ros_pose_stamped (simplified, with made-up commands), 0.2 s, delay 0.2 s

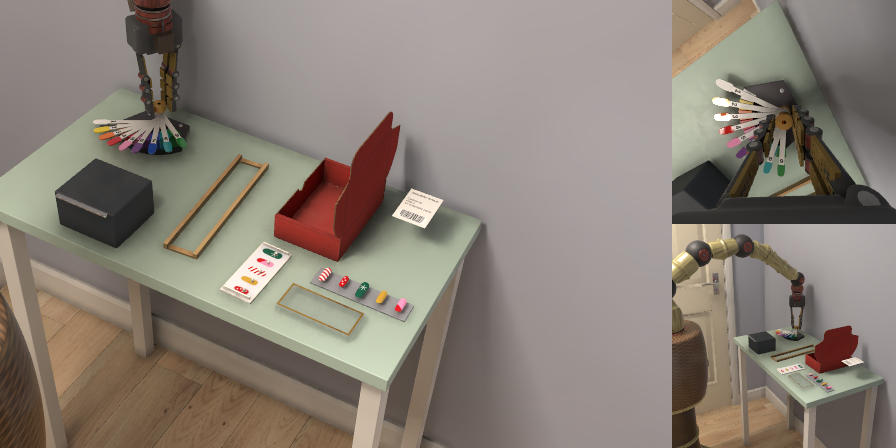R 771 241 68, 0 -1 -100, 94 -34 0, 27. Camera -262 -800 1043, 65 39 -66, 57 -82 8
pose: {position: {x: 0.7705, y: 0.2413, z: 0.0676}, orientation: {x: 0.818, y: 0.576, z: -0.003, w: 0.001}}
gripper: {position: 0.0269}

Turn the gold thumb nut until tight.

pose: {position: {x: 0.7703, y: 0.2409, z: 0.0674}, orientation: {x: 0.710, y: 0.704, z: 0.000, w: 0.001}}
gripper: {position: 0.0361}
